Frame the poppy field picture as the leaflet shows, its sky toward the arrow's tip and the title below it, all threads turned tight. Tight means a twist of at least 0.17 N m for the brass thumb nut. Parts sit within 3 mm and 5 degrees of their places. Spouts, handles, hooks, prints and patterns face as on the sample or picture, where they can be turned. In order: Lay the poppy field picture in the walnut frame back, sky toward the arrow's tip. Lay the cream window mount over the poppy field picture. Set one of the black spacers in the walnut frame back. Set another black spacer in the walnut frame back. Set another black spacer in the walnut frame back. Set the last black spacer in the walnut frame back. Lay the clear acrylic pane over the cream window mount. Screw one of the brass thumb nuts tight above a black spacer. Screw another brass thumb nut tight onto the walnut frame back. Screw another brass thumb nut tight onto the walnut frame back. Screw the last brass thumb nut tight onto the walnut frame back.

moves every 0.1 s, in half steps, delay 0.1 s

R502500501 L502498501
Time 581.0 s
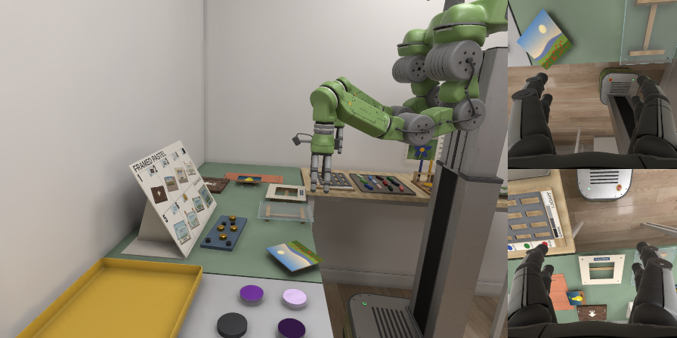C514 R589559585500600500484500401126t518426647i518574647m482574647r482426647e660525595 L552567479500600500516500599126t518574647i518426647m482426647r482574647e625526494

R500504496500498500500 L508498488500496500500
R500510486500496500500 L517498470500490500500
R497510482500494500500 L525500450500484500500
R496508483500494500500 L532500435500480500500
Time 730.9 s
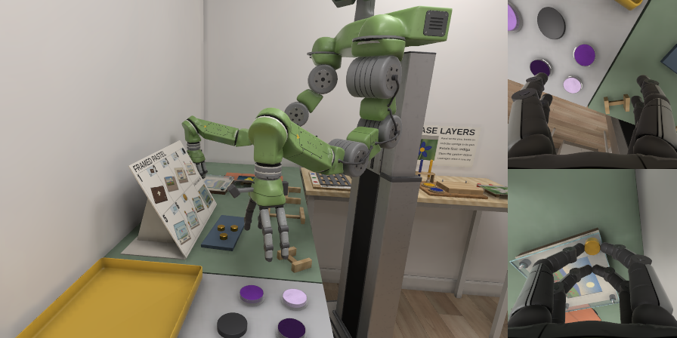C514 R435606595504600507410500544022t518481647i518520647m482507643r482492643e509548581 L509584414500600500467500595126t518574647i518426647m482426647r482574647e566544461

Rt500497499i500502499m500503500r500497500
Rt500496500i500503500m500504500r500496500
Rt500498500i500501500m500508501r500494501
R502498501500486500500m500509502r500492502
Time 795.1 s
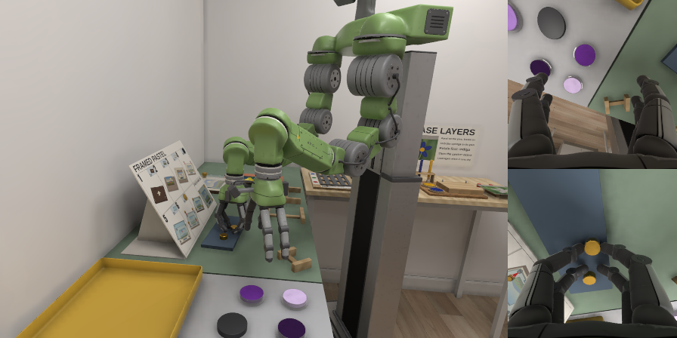C514 R485611483497600493594500467021t518482646i518519647m482513645r482487645e540555544 L509584414500600500467500595126t518574647i518426647m482426647r482574647e566544461

Rt500512496i500483493r500507497
Ri500483494
hold
hold
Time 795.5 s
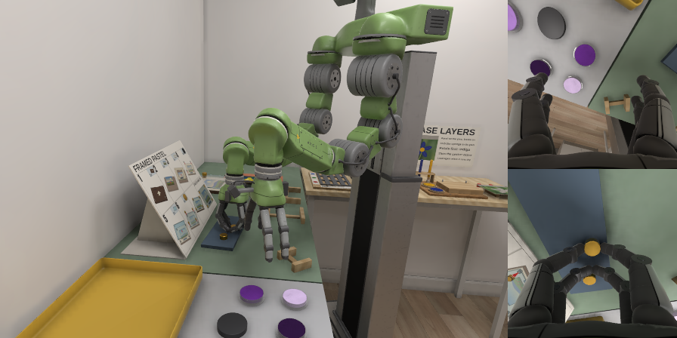C514 R485611483497600493594500467019t518483646i518518646m482506642r482494642e540555544 L509584414500600500467500595126t518574647i518426647m482426647r482574647e566544461

hold
R501498506
hold
hold
hold
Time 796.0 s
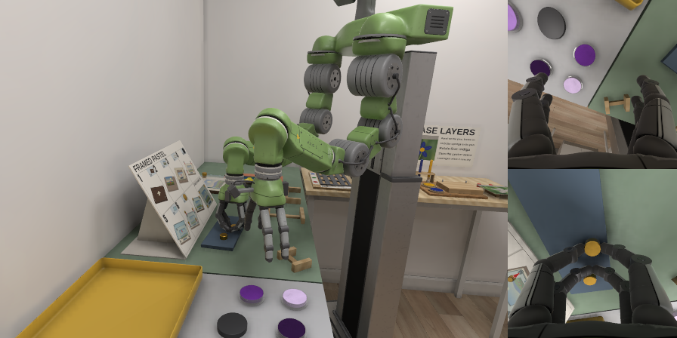C514 R485611484497600493594500467019t518483646i518518646m482506642r482494642e540555544 L509584414500600500467500595126t518574647i518426647m482426647r482574647e566544461

R501482503
R501462503
R501446506500498500500
R501442510
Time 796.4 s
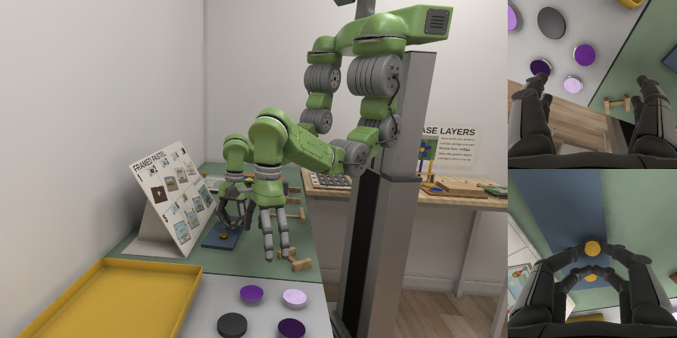C514 R485607484497600493594500467019t518483646i518518646m482506642r482494642e540554544 L509584414500600500467500595126t518574647i518426647m482426647r482574647e566544461

R495444523500492500500
R487452542500486500500
R479468570501476498500
R473486594503468499500
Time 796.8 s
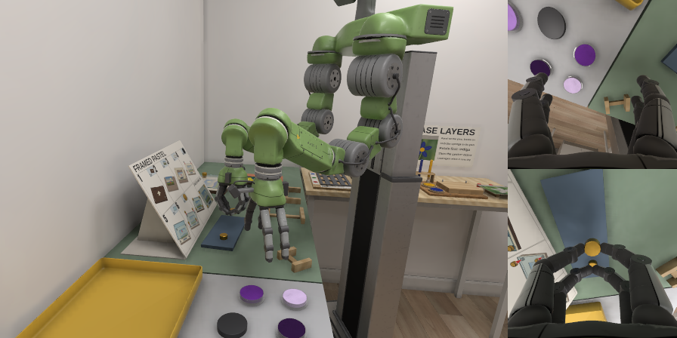C514 R484596488497600493596500472019t518484646i518518646m482506642r482494642e540552545 L509584414500600500467500595126t518574647i518426647m482426647r482574647e566544461

R470496606503464499500
R469498611502464501500
R469500611503462499500
R469500611503462499500
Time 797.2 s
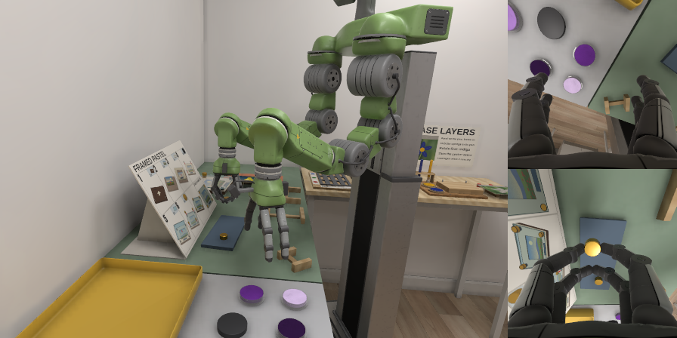C514 R477594508499600493600500496019t518484646i518518646m482506642r482494642e540551555 L509584414500600500467500595126t518574647i518426647m482426647r482574647e566544461

R470500609503462499500
R473500611502462501500
R478500612502462501500
R484500613502462501500
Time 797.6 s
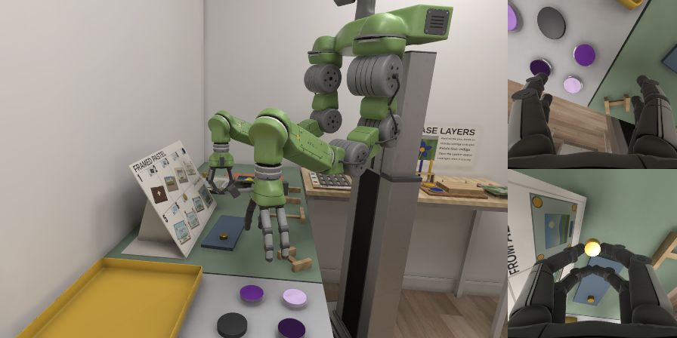C514 R471595531501600494597500523019t518484646i518518646m482506642r482494642e540549562 L509584414500600500467500595126t518574647i518426647m482426647r482574647e566544461

R488500614502460501500
R493502614502460501500
R498502613503460499500
R506502613503462499500
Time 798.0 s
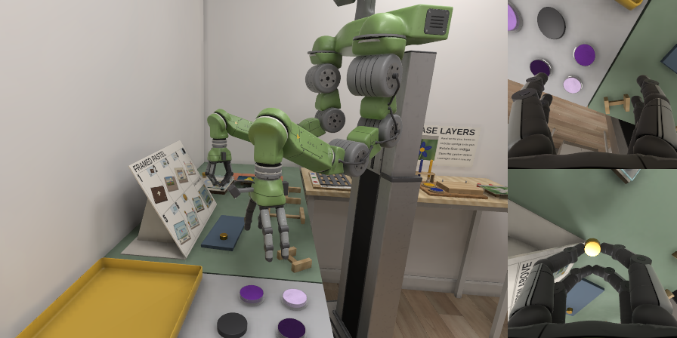C514 R468595555503600494587501549019t518484646i518518646m482506642r482494642e541547569 L509584414500600500467500595126t518574647i518426647m482426647r482574647e566544461

R510502614502462501500
R515504614502460501500
R518502612501460498500
R523504612501462498500
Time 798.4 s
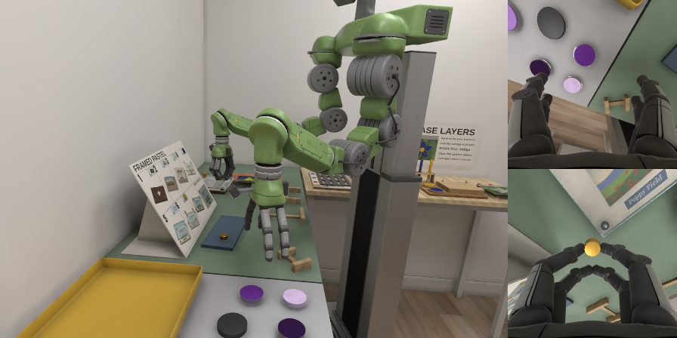C514 R469596578504600496571500571019t518484646i518518646m482506642r482494642e543545575 L509584414500600500467500595126t518574647i518426647m482426647r482574647e566544461

R524504611501464498500
R527504610500462500500
R528502611502462501500
R531504608501462498500
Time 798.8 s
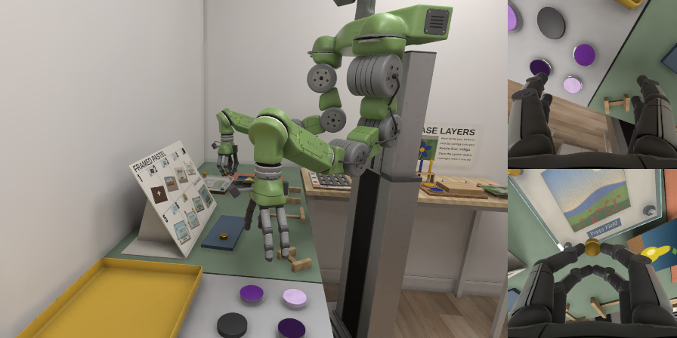C514 R473597601506600496549500587019t518484646i518518646m482506642r482494642e543542581 L509584414500600500467500595126t518574647i518426647m482426647r482574647e566544461

R526502600501466498500
R521502585500470500500
R516502560500478500500
R511500535501488498500
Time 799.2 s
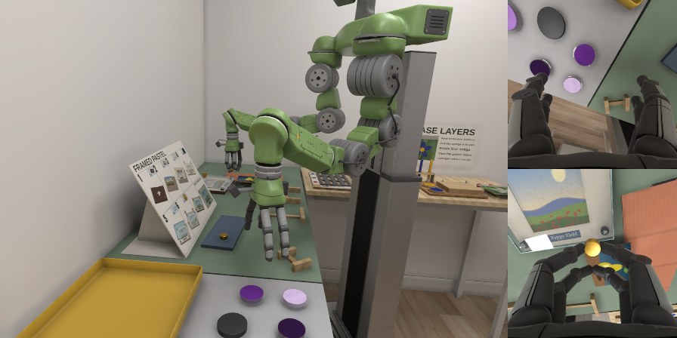C514 R479598622507600497527501596019t518484646i518518646m482506642r482494642e542539587 L509583414500600500467500595126t518574647i518426647m482426647r482574647e566544461

R507498519503494499500
R503498509
R503498502502498501500
hold
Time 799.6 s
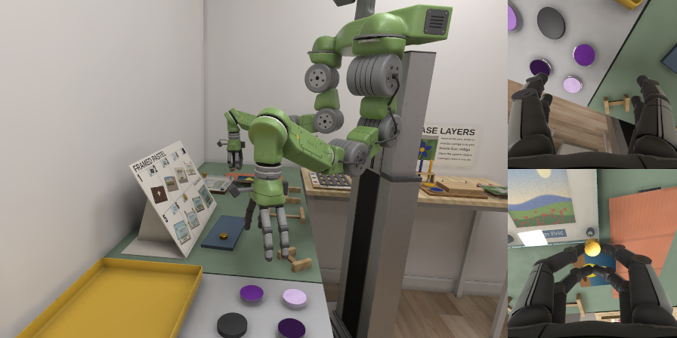C514 R480598627508600498521500598019t518484646i518518646m482506642r482494642e541539589 L509583414500600500467500595126t518574647i518426647m482426647r482574647e566544461

hold
R500498500
hold
hold
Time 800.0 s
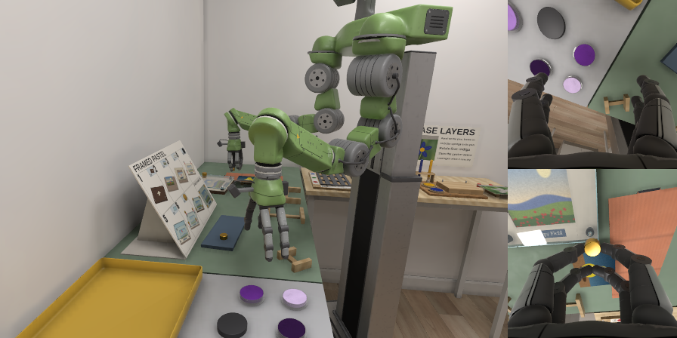C514 R480598628508600499520500598019t518484646i518518646m482506642r482494642e541539589 L509583414500600500467500595126t518574647i518426647m482426647r482574647e566544461

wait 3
R498510499
R494522498
R492528497
R494524498
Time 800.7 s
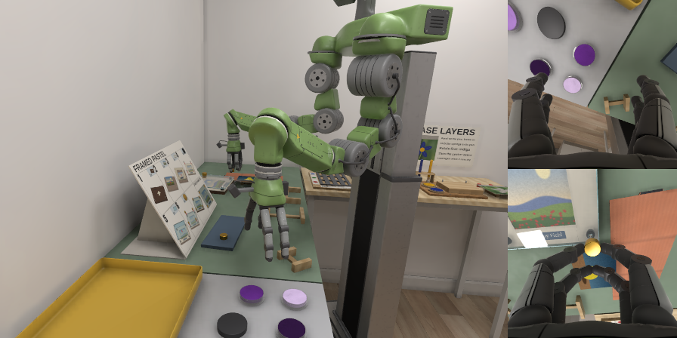C514 R479600627508600499520500598019t518484646i518518646m482506642r482494642e541540589 L509583414500600500467500595126t518574647i518426647m482426647r482574647e566544461

R497518498
R501512498
R503508499
R503508499
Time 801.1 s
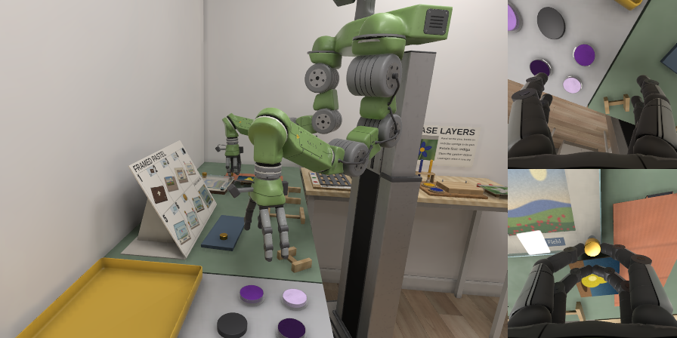C514 R478605627508600499520500598018t518484646i518518646m482506642r482494642e540541589 L509583414500600500467500595126t518574647i518426647m482426647r482574647e566544461

R502508501
R500504500
hold
R503500499
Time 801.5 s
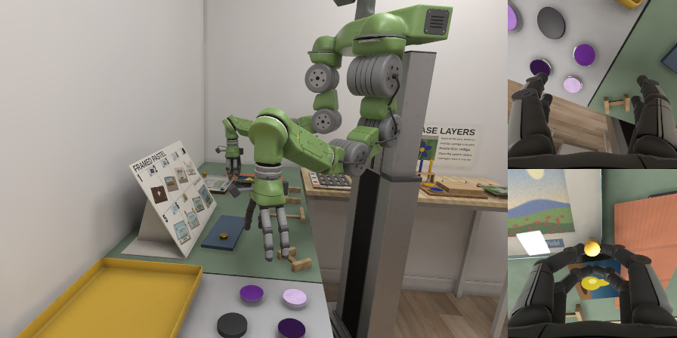C514 R478606627508600499520500598018t518483646i518518646m482506642r482494642e540542589 L509583414500600500467500595126t518574647i518426647m482426647r482574647e566544461

Rt500511496r500504499
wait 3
Rt500510497i500485495m500497499
R501500498r500503499
hold
Rt500509497i500486495m500498499r500502499
R503502499t500508497i500487495m500499499r500501499
Rt500507497i500488496m500499500r500500499
Rt500503499i500494498m500499500r500501500
R503500499t500500501i500499500r500501500
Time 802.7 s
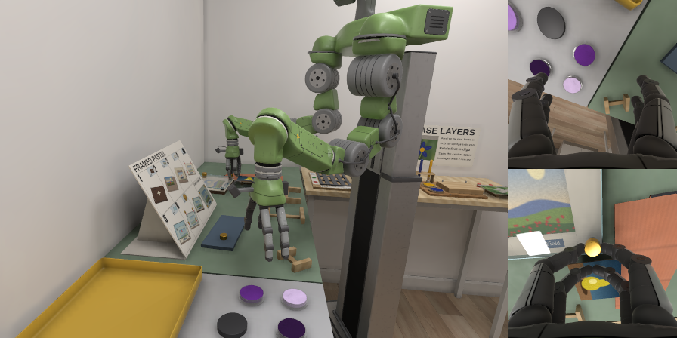C514 R478606627507600499520500598019t518483647i518519646m482507643r482493643e540542589 L509584414500600500467500595126t518574647i518426647m482426647r482574647e566544461

Rt500499500i500501500m500501500r500499500
Rt500499500i500501500m500502500
Rt500498499i500502500m500503500r500498500
Rt500497500i500502500m500503500r500497500
Rt500494500i500505500m500509502r500491502
Rt500494501i500503500m500510503r500489503
Rt500494501i500501500m500510503r500490503
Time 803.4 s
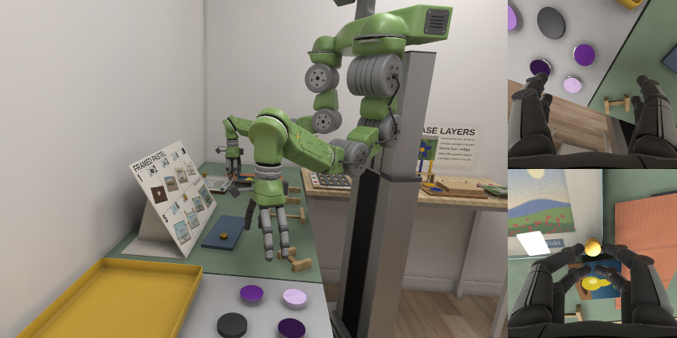C514 R478607627508600499520500598026t518480646i518522647m482511643r482489643e540542589 L509583414500600500467500595126t518574647i518426647m482426647r482574647e566544461

Rt500496500i500499500
Rm500504501r500496501
Ri500499500
R500496500t500499500
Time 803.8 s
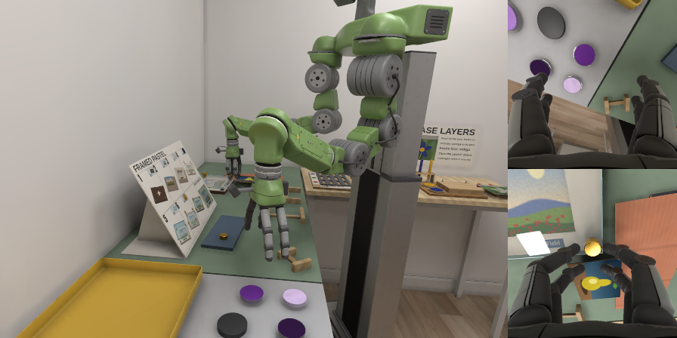C514 R478607627508600499520500598033t518475646i518523647m482521646r482479646e540542589 L509583414500600500467500595126t518574647i518426647m482426647r482574647e566544461

R500492500t500501500m500501500
R502492501t500505500i500495500m500495500r500504500
Rt500511500
R502498501i500495500m500495500r500505500
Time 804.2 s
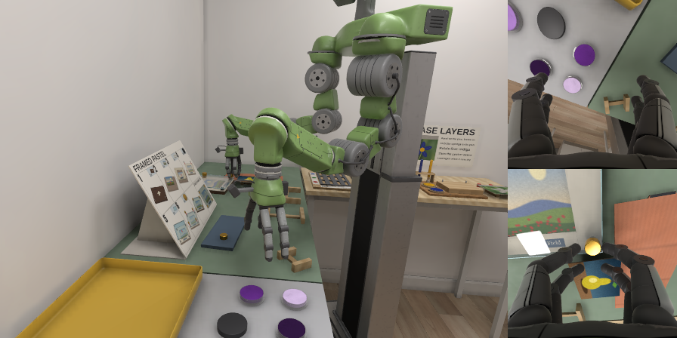C514 R478606627508600499520500598028t518477646i518521647m482520647r482479646e540542589 L509583414500600500467500595126t518574647i518426647m482426647r482574647e566544461

Rt500504500i500499500m500496500r500505500
Ri500496498m500498499r500502499
Rt500505498i500491497m500493498r500506498
Rt500508496i500486495m500489495r500509496
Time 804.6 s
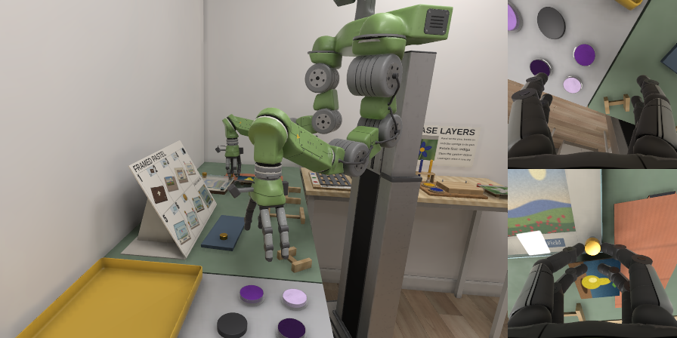C514 R478606627508600499520500598022t518482647i518520647m482515646r482484646e540542589 L509583414500600500467500595126t518574647i518426647m482426647r482574647e566544461

Rt500509496i500485495m500489496r500510496
Rt500510496i500485495m500492497r500508497
Rt500510497r500504499
R501498498500514500500
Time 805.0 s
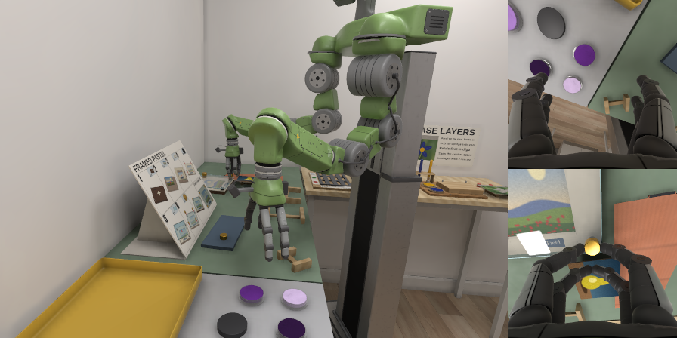C514 R478606627508600499520500598020t518483646i518518646m482506643r482492643e540542589 L509583414500600500467500595126t518574647i518426647m482426647r482574647e566544461

R499498494500538500500
R497500491500568500500
R494500487499594502500
R491498487499610502500
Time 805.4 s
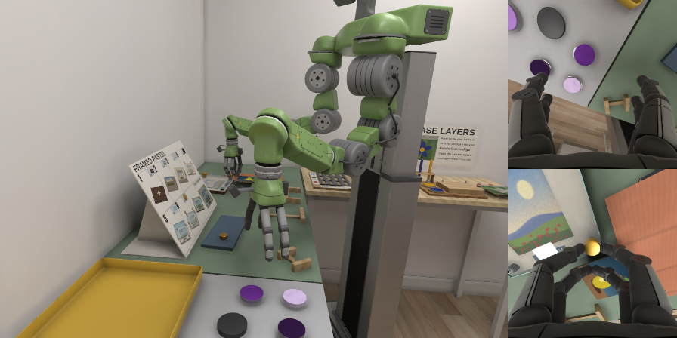C514 R477606626507600496552500585020t518483647i518518646m482506643r482492643e540543589 L509583414500600500467500595126t518574647i518426647m482426647r482574647e566544461

R489498491500616500500
R487500494501616498500
R486500496500616500500
R486498500500616500500
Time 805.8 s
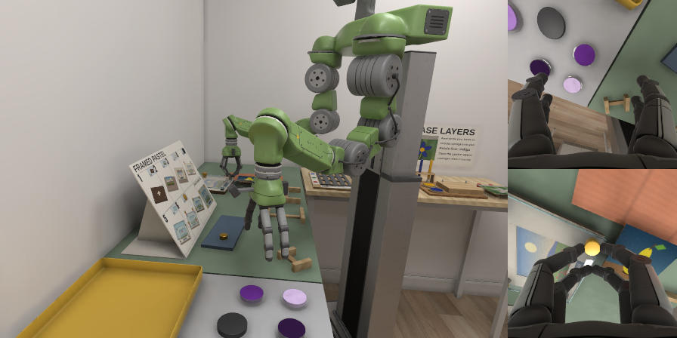C514 R474606624502600493598500521020t518483647i518518647m482506643r482492643e540547589 L509584414500600500467500595126t518574647i518426647m482426647r482574647e566544461

R486498503500616500500
R487500506500616500500
R489500510500616500500
R492498512500618500500
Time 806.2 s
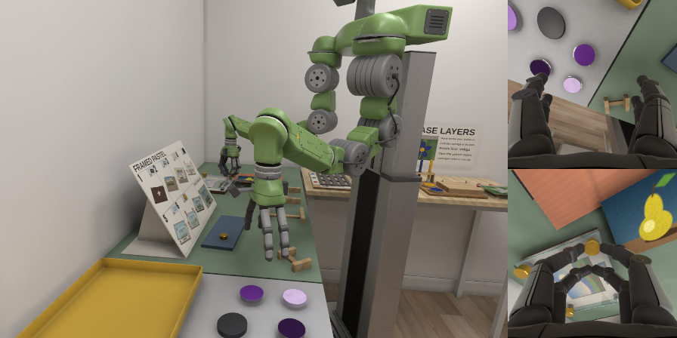C514 R471606624496600494581500442020t518483647i518518646m482506643r482492643e540551589 L509583414500600500467500595126t518574647i518426647m482426647r482574647e566544461

R494498513500618500500
R497500515500618500500
R499498516500616500500
R504498517500616500500
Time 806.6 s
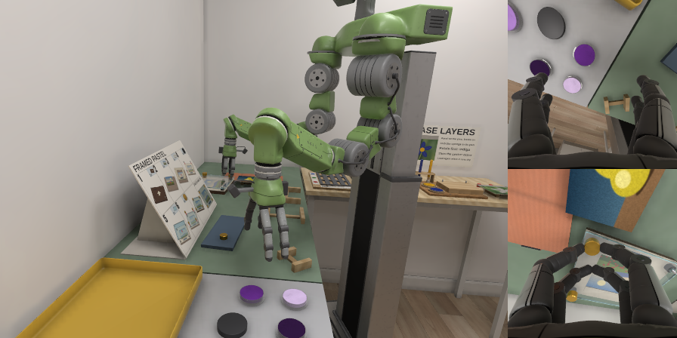C514 R469606627493600499511500401020t518482647i518518646m482506643r482492643e540555589 L509583414500600500467500595126t518574647i518426647m482426647r482574647e566544461

R506498516500616500500
R510500514500616500500
R513498513500616500500
R515498510500616500500
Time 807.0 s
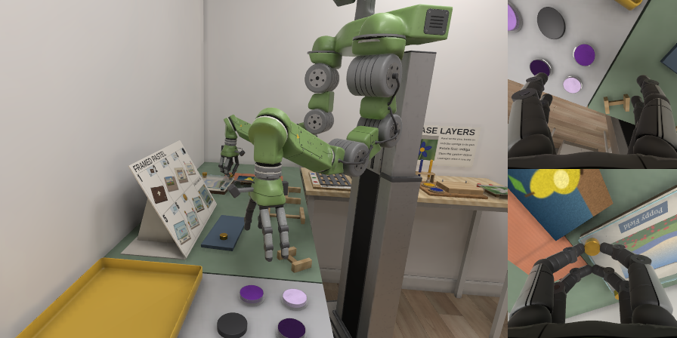C514 R470606631494600505435500424020t518483647i518518647m482506643r482492643e539557589 L509583414500600500467500595126t518574647i518426647m482426647r482574647e566544461

R517498506500616500500
R518500502500616500500
R519500500500616500500
R518498497500616500500
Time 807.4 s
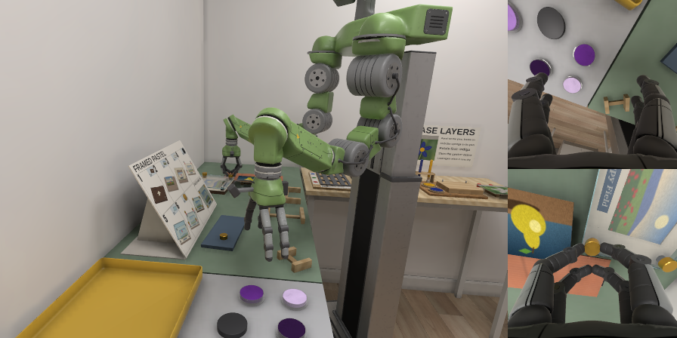C514 R473606632499600508400500497020t518483647i518518647m482506643r482492643e539559589 L509583414500600500467500595126t518574647i518426647m482426647r482574647e566544461

R517498492498618499500
R515498491498612499500
R512498489500602500500
R508498491500580500500t500505498i500493498m500499499r500501499
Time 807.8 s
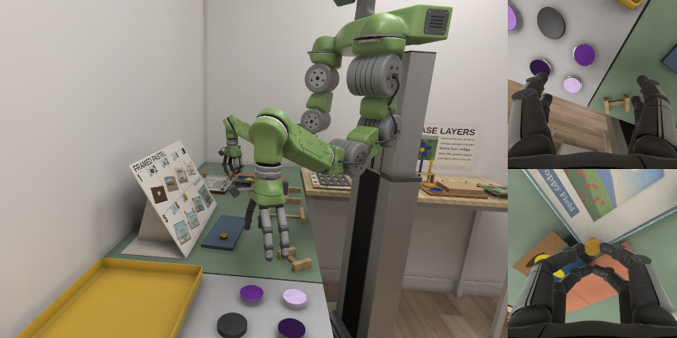C514 R477606631505600505429500570020t518483647i518518647m482506643r482492643e539560590 L509583414500600500467500595126t518574647i518426647m482426647r482574647e566544461

R504498493500548500500t499500500i500499500m500499500r500501500
R502498497500522500500t500499500i500501500m500501500r500499500
Rt500499500i500502500m500502500r500498500
R503498499t501498500i500502500m500503500r500497500
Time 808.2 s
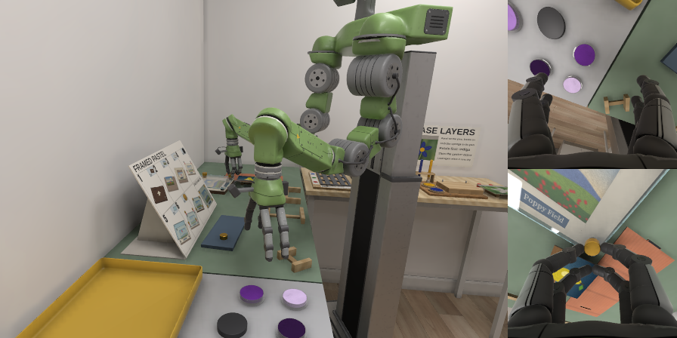C514 R477606630507600503454500589023t518481647i518520647m482507643r482492643e538561590 L509583414500600500467500595126t518574647i518426647m482426647r482574647e566544461

Rt500497500i500503500m500503500r500497500
Rt500496500i500504500m500510502r500492502
Rt500498500i500502500m500511503r500490503
Ri500500499m500510503r500491503
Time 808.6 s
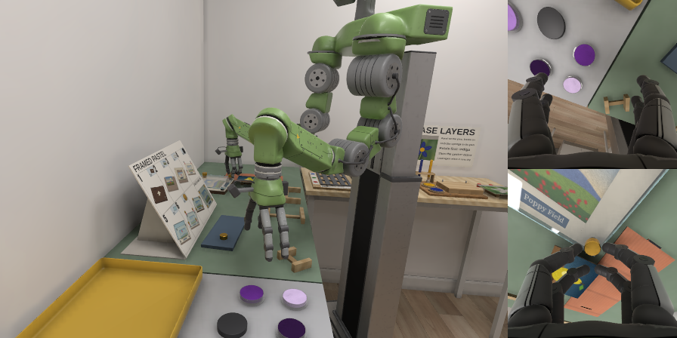C514 R477606630507600503454500589030t518477647i518523647m482513644r482486644e538561590 L509583414500600500467500595126t518574647i518426647m482426647r482574647e566544461

Rm500507502r500494502
Ri500499500
Rr500498500
hold
Rm500501500
R502498501500496500500
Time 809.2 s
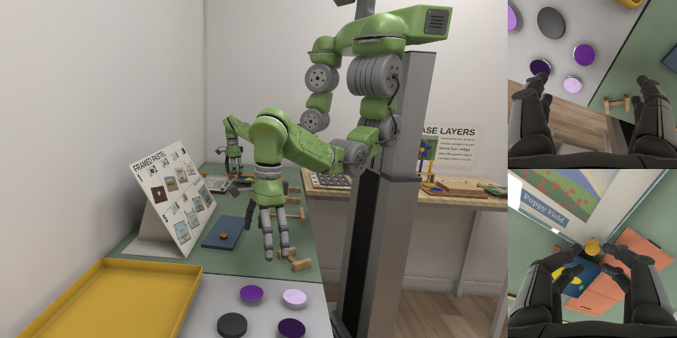C514 R477606630507600503454500589030t518477647i518522647m482522646r482478646e538561590 L509583414500600500467500595126t518574647i518426647m482426647r482574647e566544461

R500498504500474500500
R497498505500448500500
R495498508500418500500
R492498509500396500500
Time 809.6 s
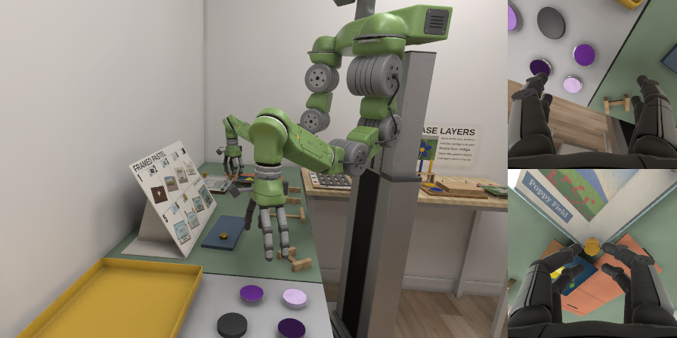C514 R477606631506600505433500574029t518477647i518522647m482522646r482478646e538560590 L509583414500600500467500595126t518574647i518426647m482426647r482574647e566544461

R487498509500384500500
R485498505500382500500
R484500502500380500500
R485498497499380502500
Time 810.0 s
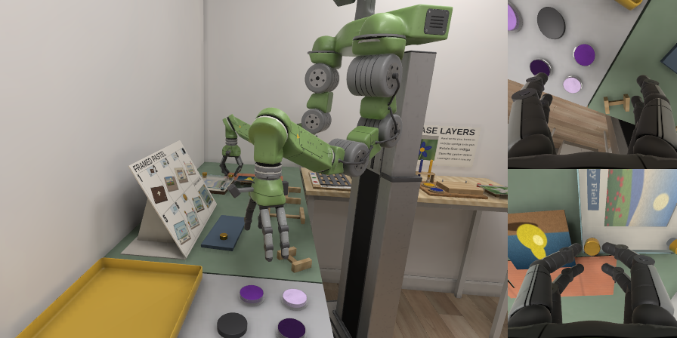C514 R474605632501600508400501502029t518477647i518522647m482522646r482478646e538559590 L509583414500600500467500595126t518574647i518426647m482426647r482574647e566544461

R486498496499382502500
R488498492502382501500
R490498489502382501500
R493500486500382500500
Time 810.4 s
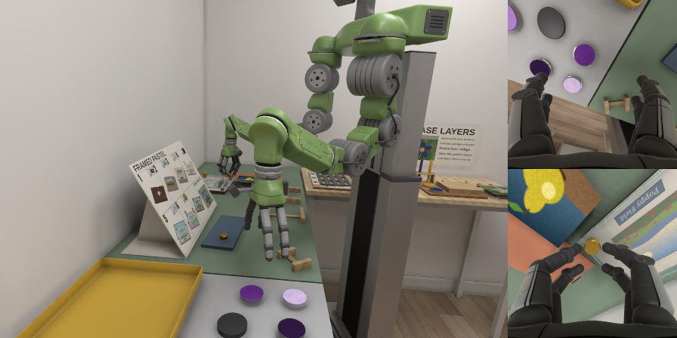C514 R470606631495600505433500426029t518477647i518522647m482522646r482478646e539558590 L509583414500600500467500595126t518574647i518426647m482426647r482574647e566544461

R495498485500382500500
R499500483500382500500
R502498482500382500500
R506498483499380502500
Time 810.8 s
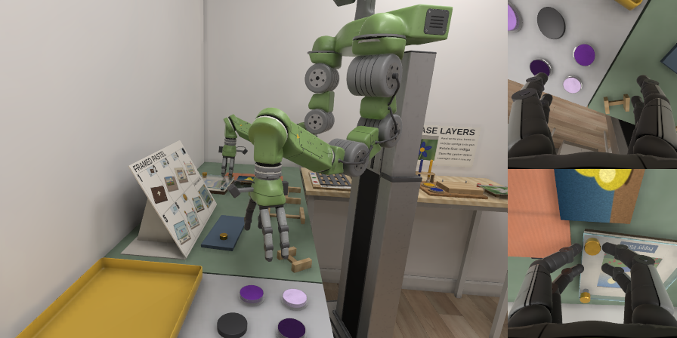C514 R469606628493600500510500401029t518477647i518522647m482522646r482478646e539556589 L509583414500600500467500595126t518574647i518426647m482426647r482574647e566544461

R510498485499382502500
R511498486500382500500
R514498490500382500500
R517500492500380500500
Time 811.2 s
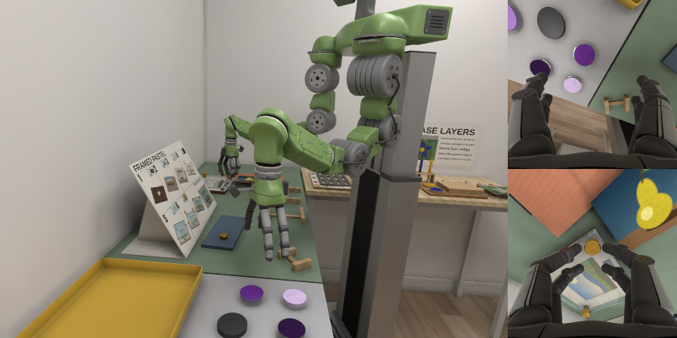C514 R471605624496600494581500441029t518477647i518522647m482522646r482478646e539554589 L509583414500600500467500595126t518574647i518426647m482426647r482574647e566544461

R518498495500380500500
R518498497500380500500
R518498502500382500500
R517500506500384500500
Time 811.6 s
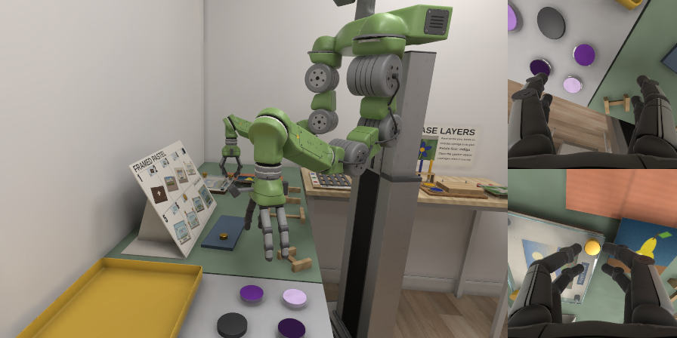C514 R474605624502600493597500522029t518477647i518522647m482522646r482478646e539550589 L509583414500600500467500595126t518574647i518426647m482426647r482574647e566544461

R516498508500390500500
R512498510499404502500
R508498505500434500500e500480500 Le498502499
R505498503500466500500
